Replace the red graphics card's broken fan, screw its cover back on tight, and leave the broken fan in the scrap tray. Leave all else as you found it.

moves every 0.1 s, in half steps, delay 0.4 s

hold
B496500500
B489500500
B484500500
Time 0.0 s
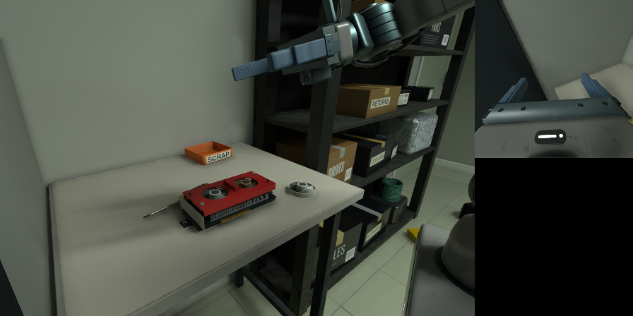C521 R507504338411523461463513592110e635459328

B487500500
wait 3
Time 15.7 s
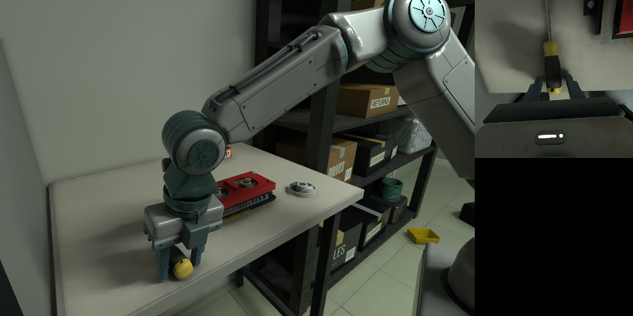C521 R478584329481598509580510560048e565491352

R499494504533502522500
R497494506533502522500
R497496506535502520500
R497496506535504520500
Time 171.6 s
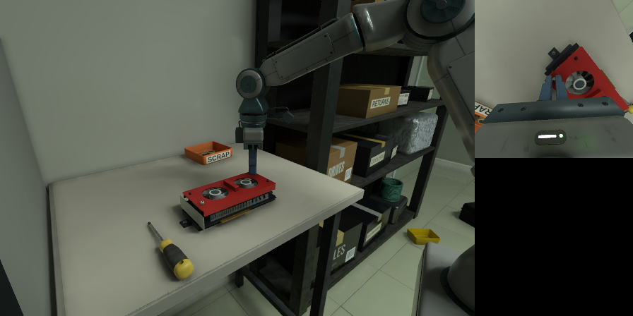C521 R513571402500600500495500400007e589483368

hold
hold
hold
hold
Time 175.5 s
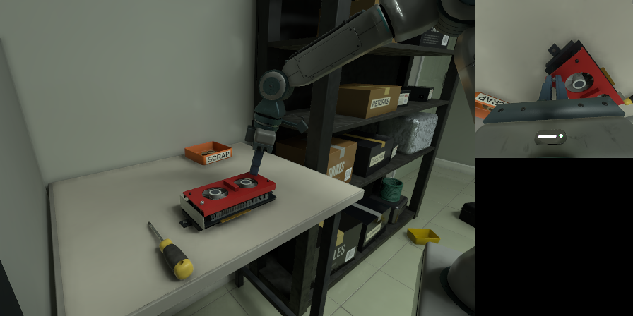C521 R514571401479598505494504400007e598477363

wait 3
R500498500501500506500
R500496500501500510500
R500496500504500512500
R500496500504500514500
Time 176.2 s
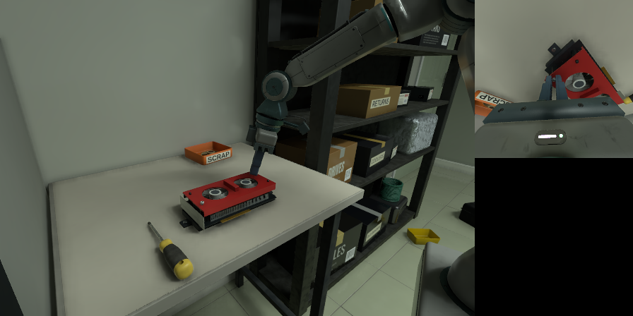C521 R514571401476597506494505400007e599477362

R502496500504500514500
R502500500504500512500
hold
hold
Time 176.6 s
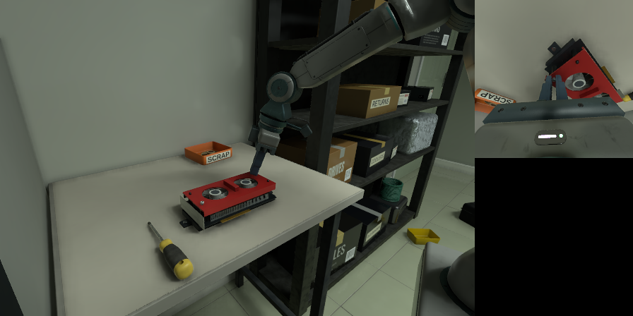C521 R514571401469595507494506400007e601476361

hold
hold
hold
hold
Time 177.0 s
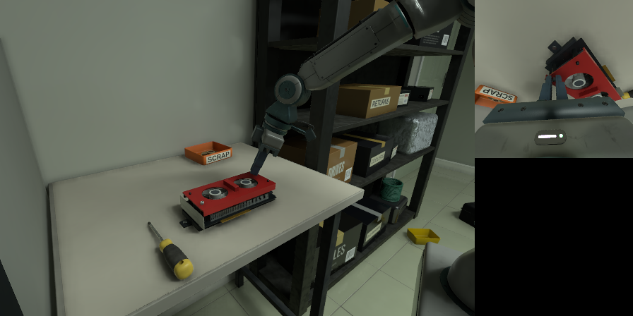C521 R514571401463592509493507400007e604475359

R500502498
hold
hold
R500500500500500500510
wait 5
R500500500500500500504
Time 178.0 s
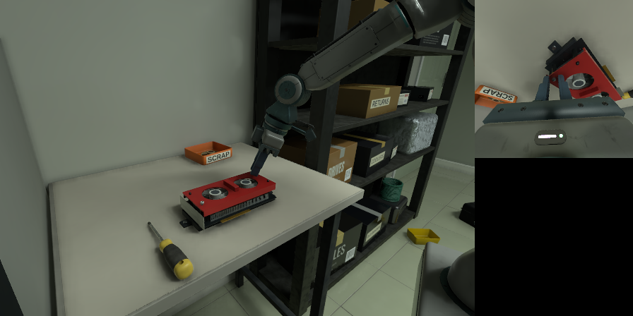C521 R514571401463592509493507400017e604475359

R500490500
R498482498
R500476500497496494500
R502478500496490488500
R504482499495484480500
R506482497495480476500
R506486497493482477500e483514528
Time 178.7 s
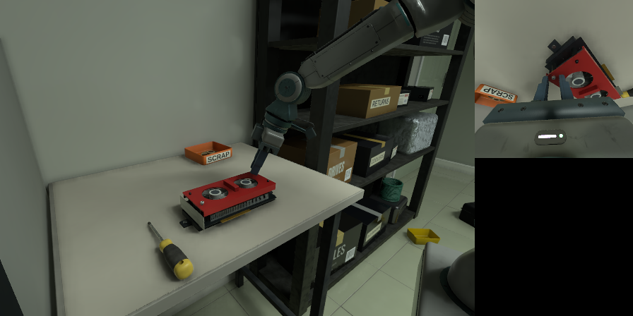C521 R514569401463592509493507400021e604475358

R506488499494484481500
R506490499496488484500
R502494500499492490500
R502498500
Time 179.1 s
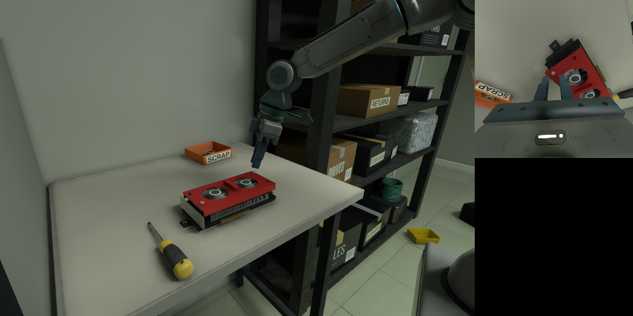C521 R515565401474597503504504400021e602476361

hold
hold
hold
hold
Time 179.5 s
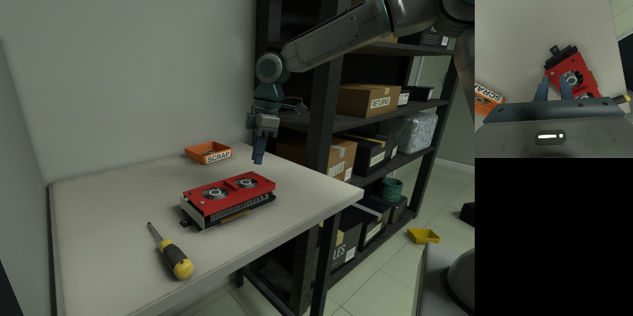C521 R516563401486599499513501401021e599478365

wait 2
R498482500
R498464498500498498500
R494458487501488492500
R492466473502478486514
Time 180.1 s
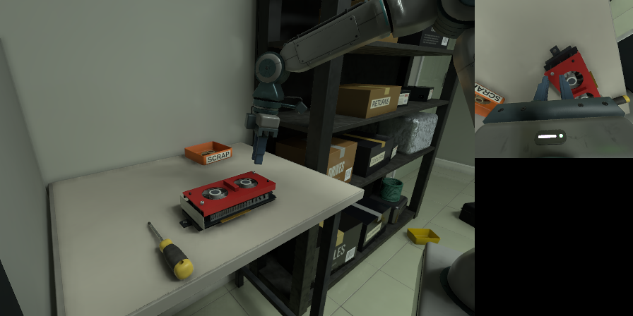C521 R516563401486599499514500401021e599478365

R488482465504472481500
R487494461506470481530
R485500462507468479500
R487500461507468479500
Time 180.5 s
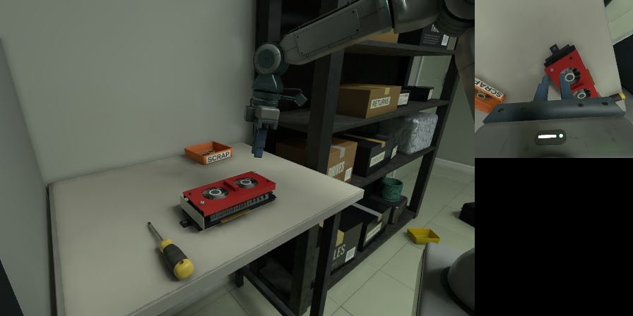C521 R515557400488599498517500401021e599478364

R485502464510468481500
R485502464510468483500
R485502462512468482500
R485504464512468482500
